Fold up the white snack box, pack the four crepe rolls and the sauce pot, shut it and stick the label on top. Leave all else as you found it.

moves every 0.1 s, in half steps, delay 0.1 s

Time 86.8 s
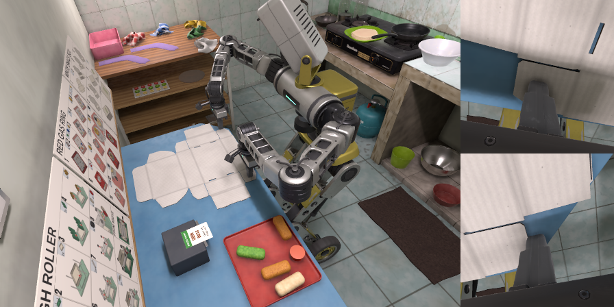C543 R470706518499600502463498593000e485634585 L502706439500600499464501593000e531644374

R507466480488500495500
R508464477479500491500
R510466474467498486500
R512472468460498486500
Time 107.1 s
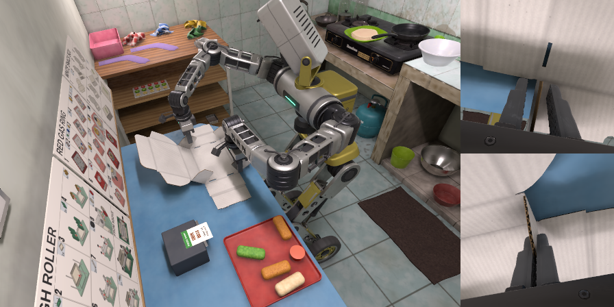C543 R438695484502600501463500593002e468625547 L491701445503600501463500593024e524640381

L497498499491500521500
L496494498482500542500
L495490498476500559500
L495488498472500569500
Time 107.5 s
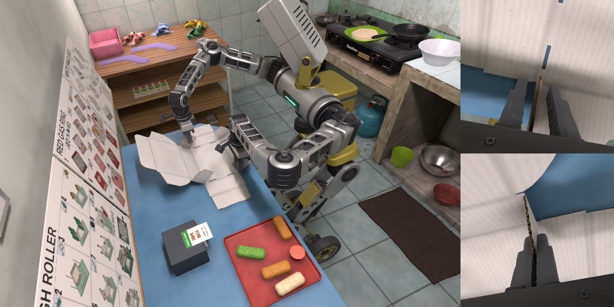C543 R438695484502600501463500593002e468625547 L490700444481598492463500593024e524635382

L496486500475500565500
L496486500480500555493
L497490499488500532500
hold
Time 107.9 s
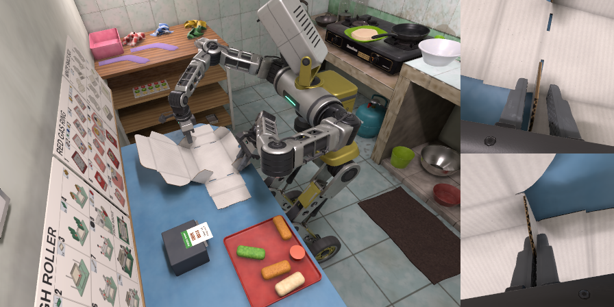C543 R438695484502600501463500593002e468625547 L490697444440577476463500593017e519632389

hold
L500500500500500500483
hold
L500500500501500497500
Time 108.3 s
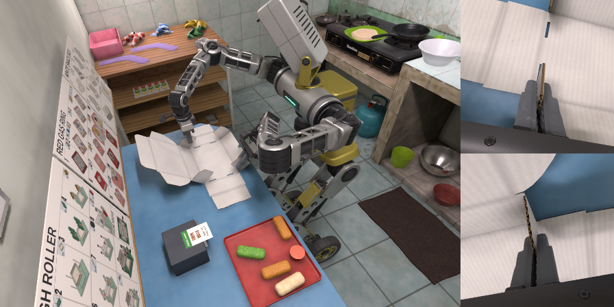C543 R438695484502600501463500593002e468625547 L490697444440576476463500593002e519632389

L495502498506500483500
L490504494512500468500
L487506493518500455500
R500500500499500503500 L484508493521500447500
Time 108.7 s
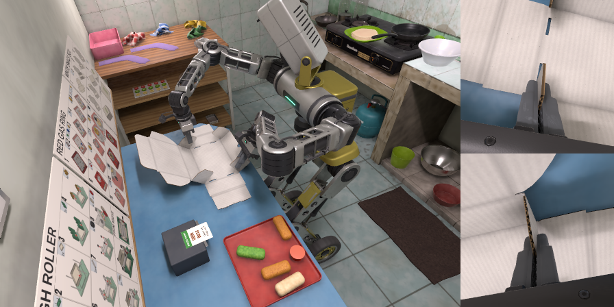C543 R438695484502600501463500593002e468625547 L488697443458589483463500593002e523632383

R502502503496500514500 L484512493523500439500
R507504505491500528500e512482537 L484514493524500436500
R510504506486500540500e519476549 L485514494523500439500
R513506507483500547500 L489514497521500444500
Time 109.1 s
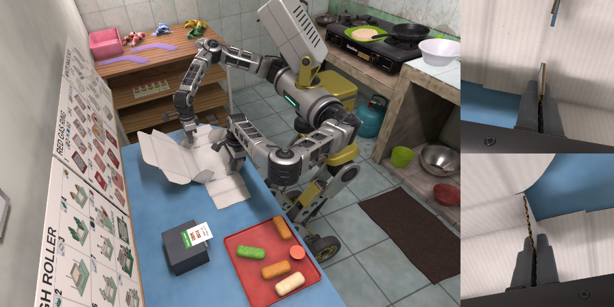C543 R440696485488599496464499593002e470622554 L484699442497600499463500593002e523637382

R514510508480498550500 L494514497518500451500
R514512508479498553500e511526551 L496510498515500462500
R513512507481498552500e503540542 L499506498508500477500
R510514506482500549500e498544524
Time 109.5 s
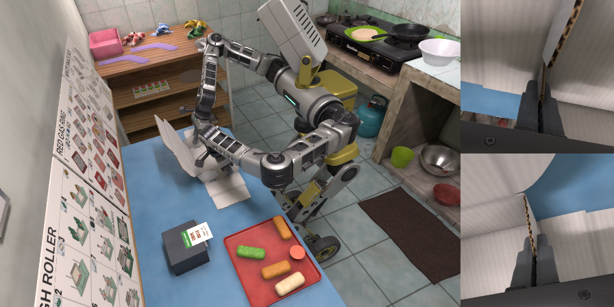C543 R443698486452586481463500593002e473626564 L483702442530595512463500593002e519644386

R508512502484500541500e494550515
R505510502486500533500e494556515
R502504499493500520500e496538505
hold
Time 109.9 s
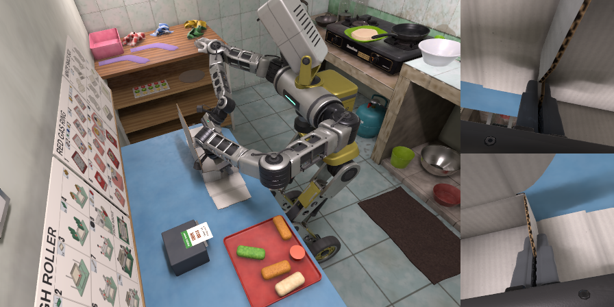C543 R445700487431568473464500593002e472635567 L483702442531594512463500593002e519644386

hold
hold
L498500501500500500523
hold
